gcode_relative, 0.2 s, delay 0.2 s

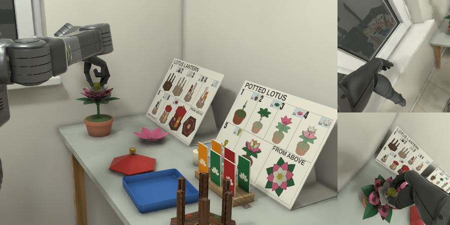R 638 -269 215, 0 0 -100, 36 -93 0, 22, tips 15 28 124, 24 65 125, 6 65 125, -10 40 66, -21 39 59. L 412 238 355, 0 0 -100, -100 0 0, 96, tips 15 12 123, 21 -106 124, 4 -106 125, -13 -107 122, -28 -104 102. Camera -967 -557 591, 95 0 -30, 0 -100 0

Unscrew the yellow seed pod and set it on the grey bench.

T1 G91 G1 X-0.3 Y-0.3 Z-0.2 A0.2 B0.1 C22.4 S5.0
T1 M100 (index) 0.0 -1.1 -0.3
T1 M100 (middle) -1.0 -1.5 -0.5
T1 M100 (ring) 0.0 0.3 -1.5
T1 M100 (little) 0.8 1.0 -1.5
T2 G91 G1 X-0.5 Y-0.1 Z0.2
